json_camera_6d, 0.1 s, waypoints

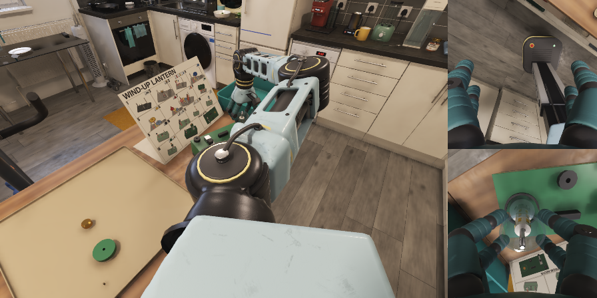R 70 -123 814, 0 72 70, -88 33 -35, 36, tips 19 -26 131, 19 26 131, -19 26 131, -19 -26 131. L -303 390 -5, 0 72 69, 12 -69 71, 112, tips 19 66 131, 19 -66 131, -19 -66 131, -19 66 131. Base. Head -83 44. Camera 622, 0 -72 -69
{"right": {"position": [0.070, -0.123, 0.814], "rotation": [0.483, 0.610, -0.628, -0.875, 0.333, -0.350], "gripper": 0.036, "thumb": [0.019, -0.026, 0.131], "index": [0.019, 0.026, 0.131], "middle": [-0.019, 0.026, 0.131], "ring": [-0.019, -0.026, 0.131]}, "left": {"position": [-0.303, 0.390, -0.005], "rotation": [-0.993, -0.083, 0.086, 0.120, -0.689, 0.715], "gripper": 0.112, "thumb": [0.019, 0.066, 0.131], "index": [0.019, -0.066, 0.131], "middle": [-0.019, -0.066, 0.131], "ring": [-0.019, 0.066, 0.131]}, "base": [0.000, 0.000, 0.000], "head": [-1.450, 0.767]}

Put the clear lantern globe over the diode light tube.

{"right": {"position": [0.070, -0.123, 0.814], "rotation": [0.483, 0.610, -0.628, -0.875, 0.333, -0.350], "gripper": 0.047, "thumb": [0.019, -0.032, 0.131], "index": [0.019, 0.033, 0.131], "middle": [-0.019, 0.033, 0.131], "ring": [-0.019, -0.032, 0.131]}, "left": {"position": [-0.303, 0.390, -0.005], "rotation": [-0.993, -0.084, 0.086, 0.120, -0.690, 0.714], "gripper": 0.112, "thumb": [0.019, 0.066, 0.131], "index": [0.019, -0.066, 0.131], "middle": [-0.019, -0.066, 0.131], "ring": [-0.019, 0.066, 0.131]}, "base": [0.000, 0.000, 0.000], "head": [-1.448, 0.766]}
